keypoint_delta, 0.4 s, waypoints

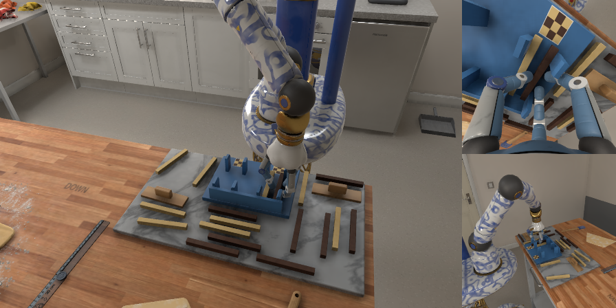R 110 582 591, -5 100 1, 95 5 -32, 23, tips 0 -20 146, 17 10 146, -16 10 146. Base. Camera 625, -2 63 78, 100 3 0

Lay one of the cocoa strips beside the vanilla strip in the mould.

R500496498496500501504500499t500497500i500500500m500500500 B500500500
